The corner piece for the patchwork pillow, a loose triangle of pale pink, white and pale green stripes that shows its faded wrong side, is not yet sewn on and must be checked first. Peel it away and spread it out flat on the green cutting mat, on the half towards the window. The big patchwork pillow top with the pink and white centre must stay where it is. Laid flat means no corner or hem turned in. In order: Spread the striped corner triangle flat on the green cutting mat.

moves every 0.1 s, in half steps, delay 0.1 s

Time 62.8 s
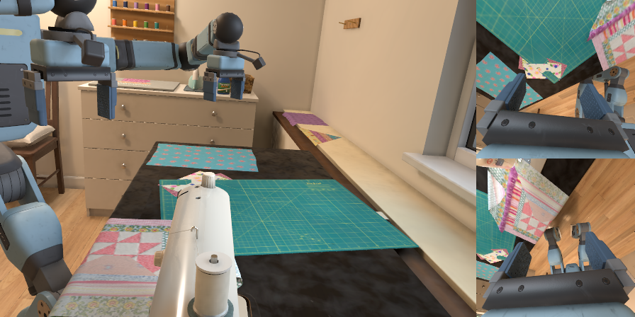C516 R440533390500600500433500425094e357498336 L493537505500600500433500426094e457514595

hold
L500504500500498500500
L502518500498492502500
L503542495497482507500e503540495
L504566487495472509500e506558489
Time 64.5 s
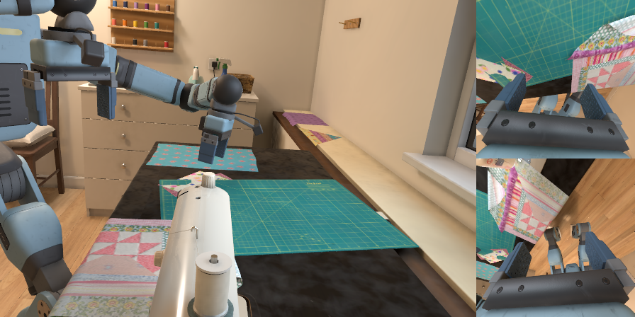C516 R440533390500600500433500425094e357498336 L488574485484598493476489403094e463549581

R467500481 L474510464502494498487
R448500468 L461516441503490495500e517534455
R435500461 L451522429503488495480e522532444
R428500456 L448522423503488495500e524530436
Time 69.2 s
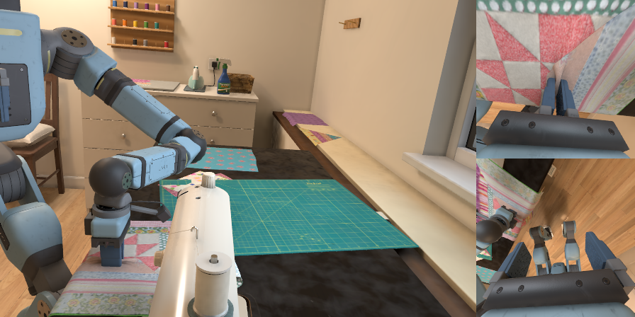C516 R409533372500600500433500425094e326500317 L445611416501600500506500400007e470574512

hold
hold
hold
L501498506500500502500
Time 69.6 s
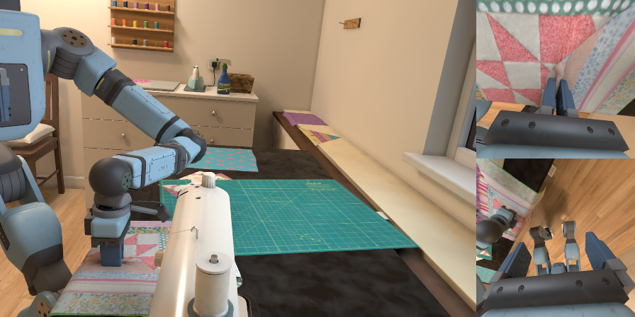C516 R409533372500600500433500425094e326500317 L445611416501600500506500400007e470574512

L500490510
L500488516
L499490522
L498494527e508490523
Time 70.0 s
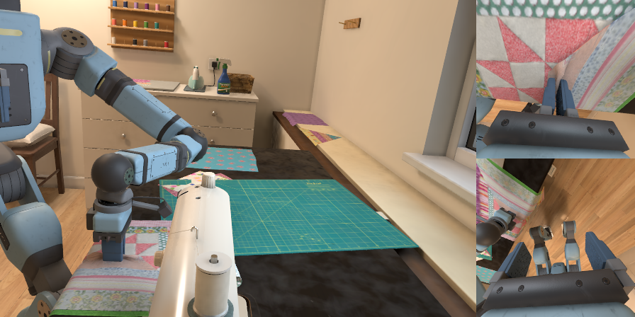C516 R409533372500600500433500425094e326500317 L445610419500600500506500400007e471573514

L498496527
L498496529
L498498529502500502500
L498498527
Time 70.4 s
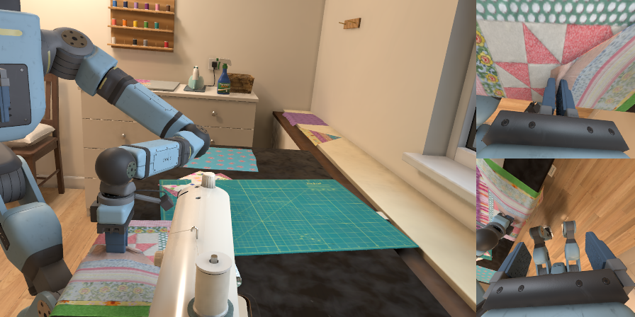C516 R409533372500600500433500425094e326500317 L445609425500600500506500400007e472572520

L497496523
L498498514
hold
hold
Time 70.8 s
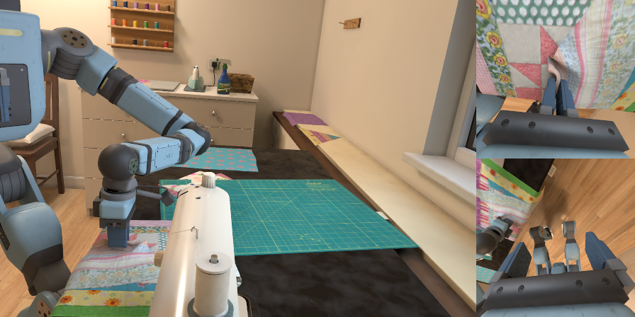C516 R409533372500600500433500425094e326500317 L444608429499600501506501400007e473571524

hold
hold
hold
hold
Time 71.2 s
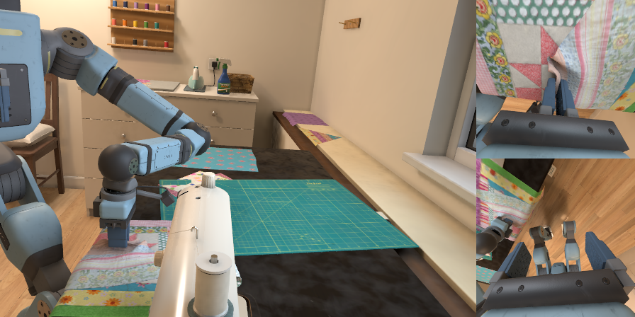C516 R409533372500600500433500425094e326500317 L444608429499600501506501400007e473571524

L500496516500500498500
L499494533
L499494545498502498500
L498494553498504500500
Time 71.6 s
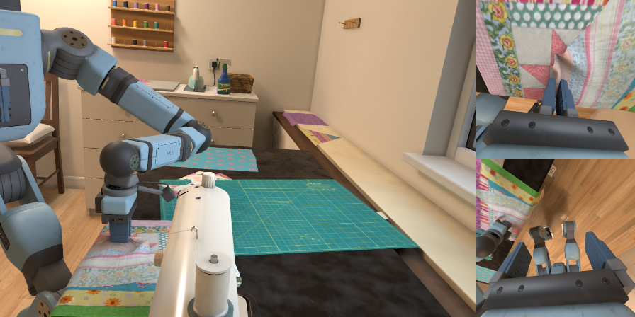C516 R409533372500600500433500425094e326500317 L444607435500600500506500400007e473570530

L497496559500506500500
L498496563500508500500
L500496567500510500500
L507496572500512500500
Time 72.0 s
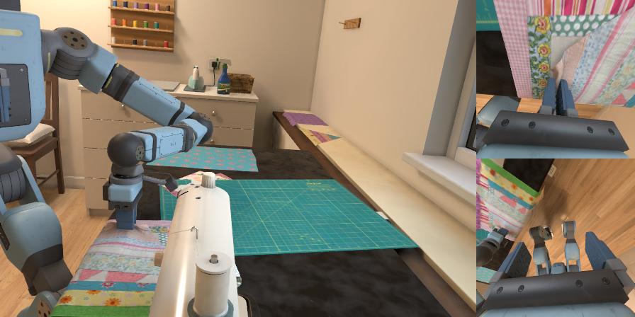C516 R409533372500600500433500425094e326500317 L444606449500600499499499400007e473565545

L512498575502514500500e498454579
L514498577502516500500
L520496578500518500500
L526496577500520500500
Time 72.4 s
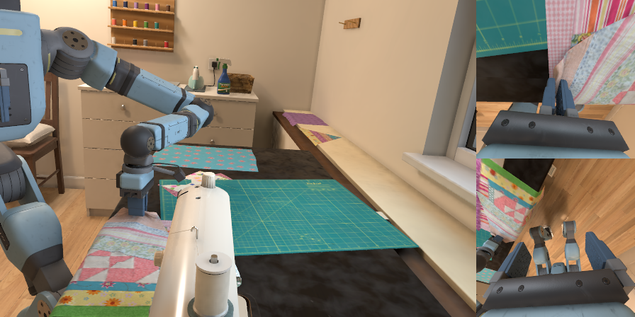C516 R409533372500600500433500425094e326500317 L447605466501600499487500401007e471554563

L532494576500524500500
L540494575500526500500
L548494574502526500500
L553496569502528500500
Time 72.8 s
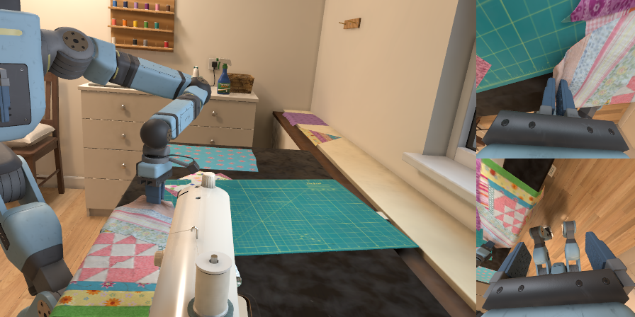C516 R409533372500600500433500425094e326500317 L456604483501600500468500405007e466539581

L560498562500530500500
L565498557500530500500
L572498548502530500500
L577500539502530500500
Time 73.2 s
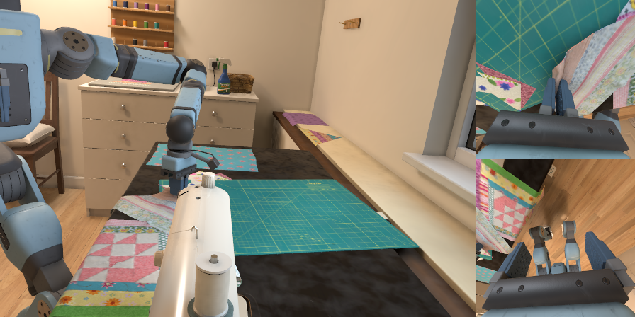C516 R409533372500600500433500425094e326500317 L468604494500600500450500413007e462528589

L583500526502532498500
L585498515501530496500
L588498505503528495500
L588500496505528495500
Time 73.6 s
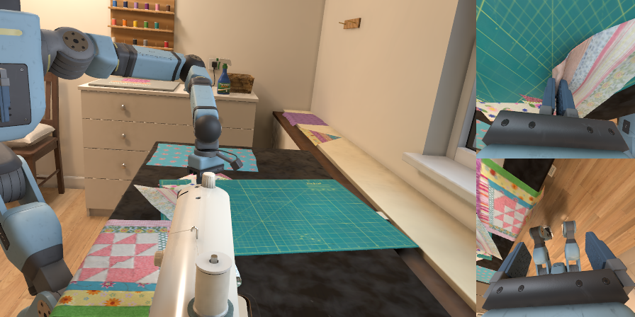C516 R409533372500600500433500425094e326500317 L489603499502600501429502429007e461526590

L588500492507528493500
L588500492506526489500
L588498494508526487500
L588500494508526485500e520516471
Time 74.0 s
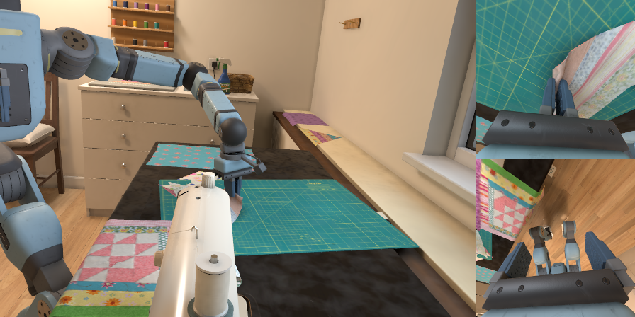C516 R409533372500600500433500425094e326500317 L507603498508600504418509444007e464531586

L590500496509524482500
L591498498509522482500
L589500498509520482500
L589500500509520480500
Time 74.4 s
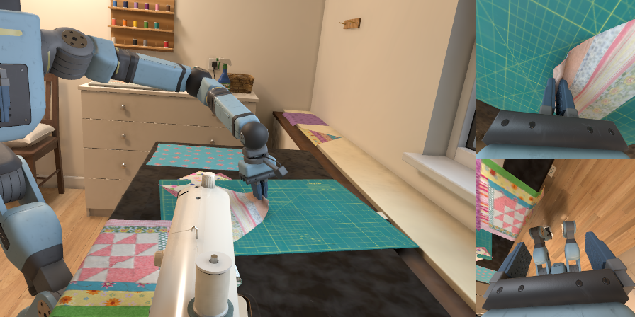C516 R409533372500600500433500425094e326500317 L527603498521597508411523461007e468535579

L590500504507518479500
L588500507507514479500
L584500509507512479500
L580500510505512481500
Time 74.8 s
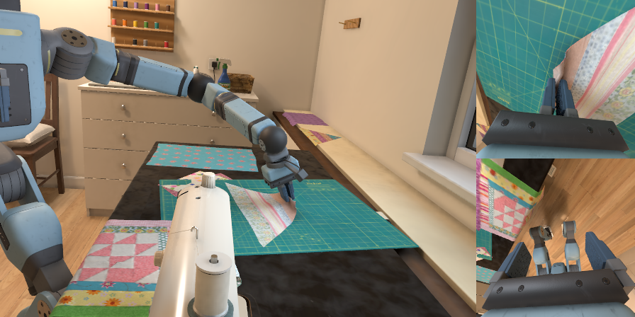C516 R409533372500600500433500425094e326500317 L549603499538592511412540475006e472539572

L576500508503510483500
L570502509502506488500
L562502511500504490500
L556504510501502492500
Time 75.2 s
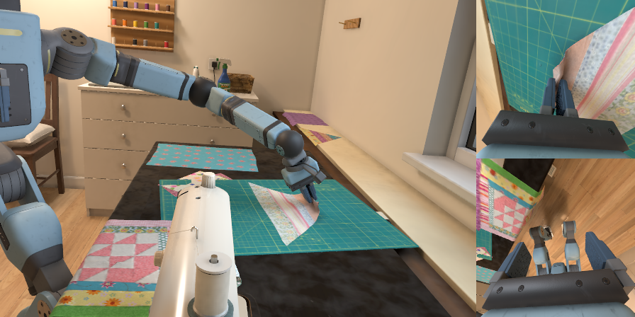C516 R409533372500600500433500425094e326500317 L563603501546588510414547481006e474541568

L546508509
L535512507
L525514506500500498500
L514514502
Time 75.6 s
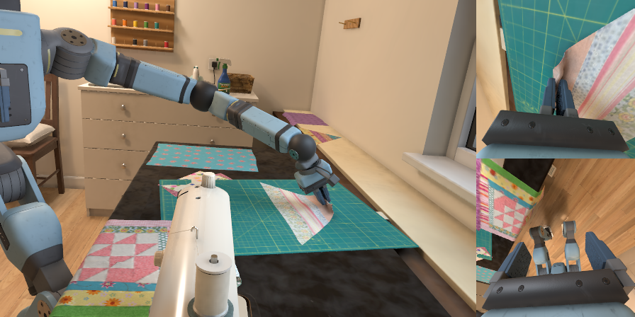C516 R409533372500600500433500425094e326500317 L573606503549587510415550482006e476544561

L506508501
L502504500
hold
hold
L500500500500500500507
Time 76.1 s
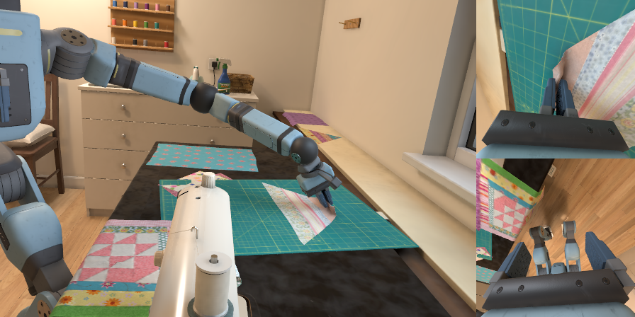C516 R409533372500600500433500425094e326500317 L574607504549586510415550482006e476545561

hold
hold
hold
L500500500500500502500
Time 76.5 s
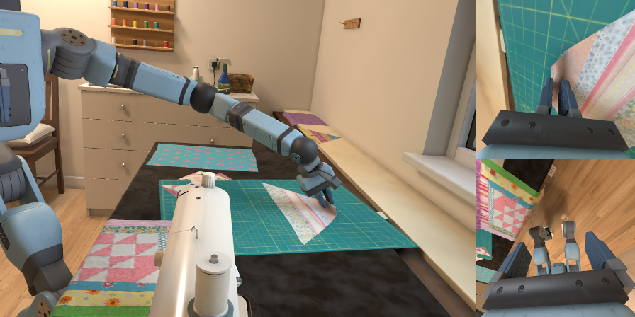C516 R409533372500600500433500425094e326500317 L574607504549586510415550482013e476545561

L500502500498500514500
L502504500494500527500
L504506499493500533500
L502506502493500535500
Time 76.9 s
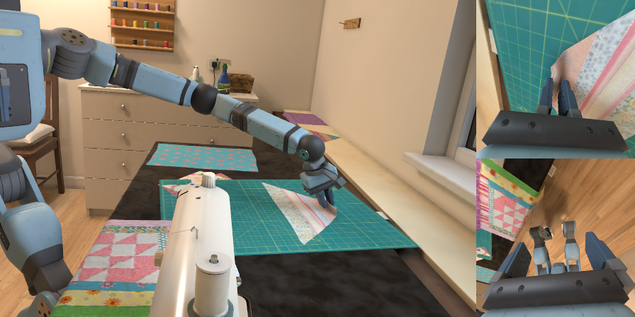C516 R409533372500600500433500425094e326500317 L575608504533594507408534480013e478546555

L500506500493500535500
L500504500493500533500
L502506500495500531500
L502510500496500527500
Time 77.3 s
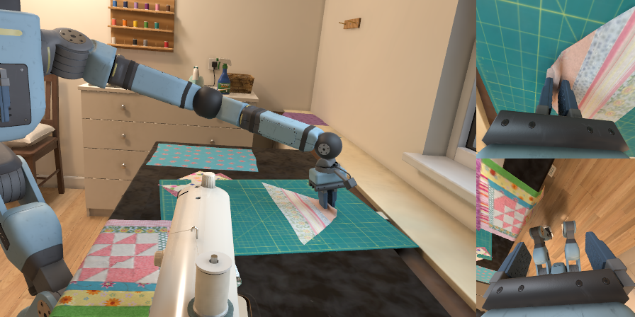C516 R409533372500600500433500425094e326500317 L575609504508600502403508479013e481547543

L500512498497500517500
L500512500
L500508502
L500504502500500500507
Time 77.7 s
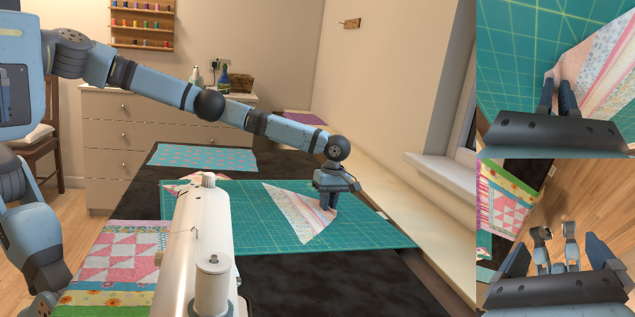C516 R409533372500600500433500425094e326500317 L575611504500600500402500479013e482547537

L502504502
L506506501500500500515
L506504501
L506504501
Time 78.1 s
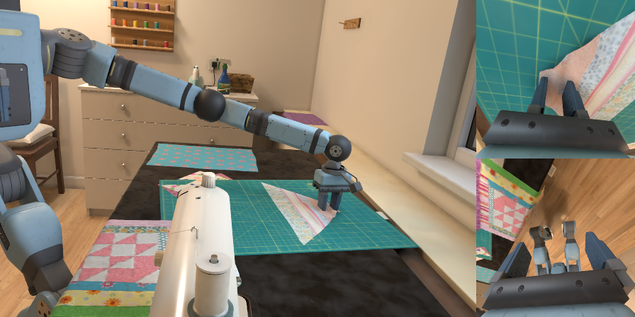C516 R409533372500600500433500425094e326500317 L576611504500600500402500479028e483547536

hold
L502504502
hold
hold
L502486502
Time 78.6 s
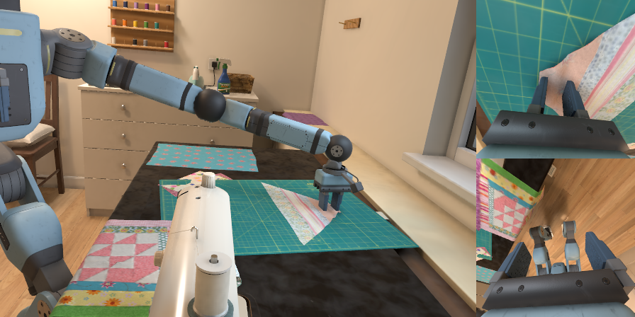C516 R409533372500600500433500425094e326500317 L576611504500600500402500479028e483547534

L500468502e503480520
L494448499
L485434496500500500507
L469424493
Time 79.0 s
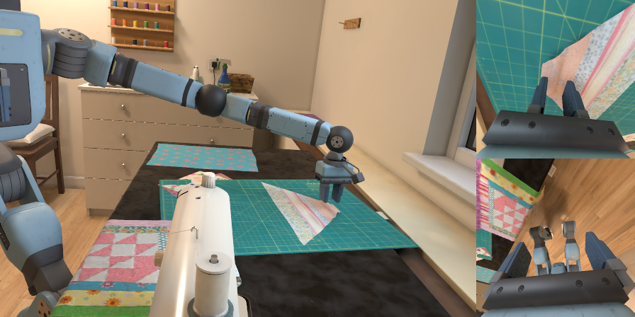C516 R409533372500600500433500425094e326500317 L575602504500600500402500479028e483543539

L454420491500500500514
L446418490
L444418488500500500505
L446422488
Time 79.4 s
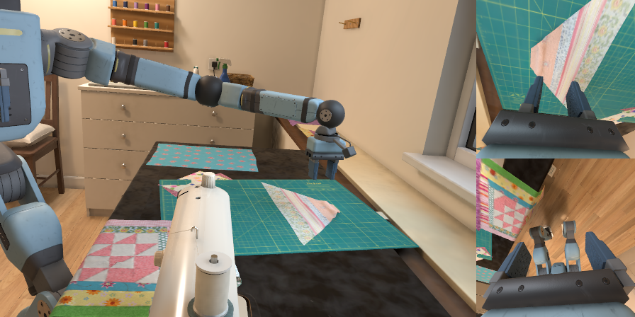C516 R409533372500600500433500425094e326500317 L565584502501600500402501479048e481538553

L450428490
L462444492
L475462494
L487482496500500502500
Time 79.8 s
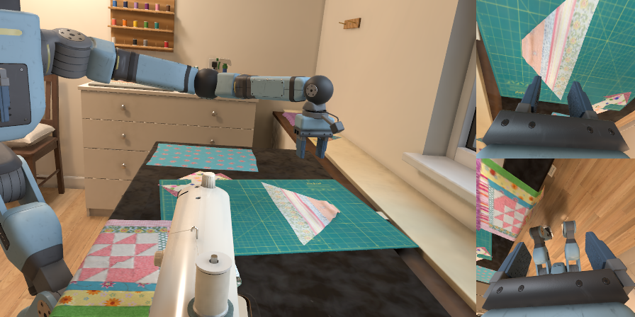C516 R409533372500600500433500425094e326500317 L555569499501600500402501479047e478533563

L496496499500500502503
hold
hold
hold
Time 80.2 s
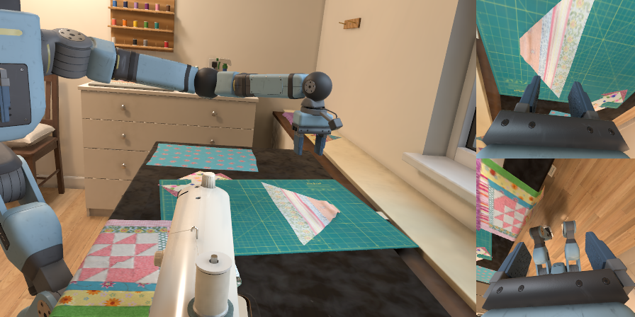C516 R409533372500600500433500425094e326500317 L554569499500600500402500479050e478533563

hold
hold
hold
hold
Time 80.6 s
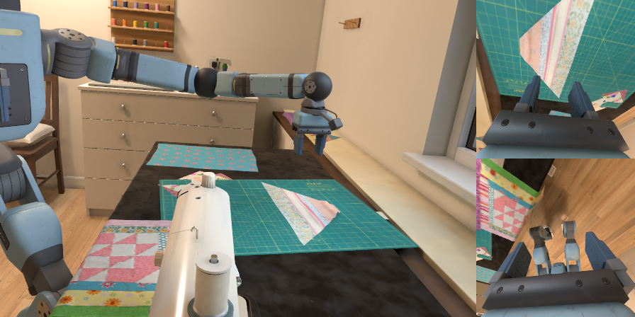C516 R409533372500600500433500425094e326500317 L554569499500600500402500479050e478533563

hold
hold
hold
hold
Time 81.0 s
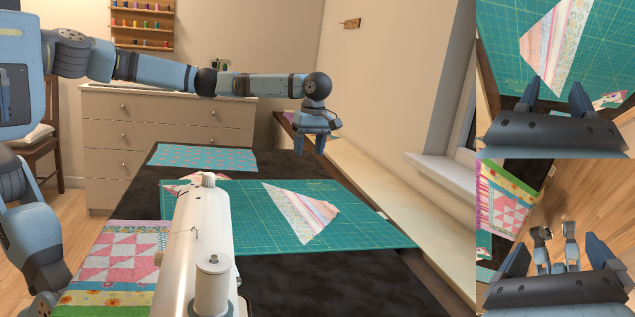C516 R409533372500600500433500425094e326500317 L554569499500600500402500479050e478533563

done
